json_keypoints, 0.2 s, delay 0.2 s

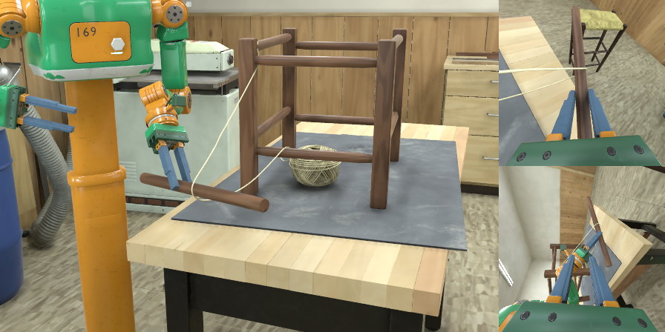R 285 -107 261, 43 87 -23, -10 -21 -97, 28. L 398 86 127, 72 0 -69, 24 -94 25, 24. Camera 1485 -257 499, -87 40 -28, 42 91 -1
{"right": {"points": [233.0, -212.0, 288.6, 287.1, -102.4, 284.2, 282.3, -112.3, 237.7]}, "left": {"points": [311.5, 86.1, 210.5, 403.5, 65.5, 133.0, 392.8, 106.8, 121.8]}}

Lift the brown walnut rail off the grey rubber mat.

{"right": {"points": [233.1, -212.2, 288.5, 287.2, -102.5, 284.1, 282.4, -112.4, 237.6]}, "left": {"points": [311.6, 75.8, 207.5, 398.7, 59.2, 126.0, 395.2, 78.2, 120.8]}}
